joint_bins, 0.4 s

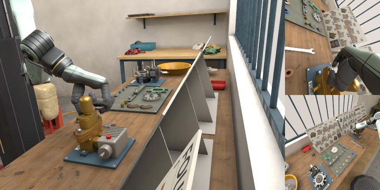R joints 43 24 95 36 -93 -80, 592 -316 89, 24 -25 -94, 76 64 3, 6, tips 23 37 127, 25 71 128, 8 53 84, -13 48 75. Torso joints 640. Base. Camera 936 -872 363, -32 89 -32, 95 31 -7

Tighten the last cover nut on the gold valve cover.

128 128 126 128 130 127 21 128 126 131 127 133 130 128 128 134 128 128 133 128 128 128 128
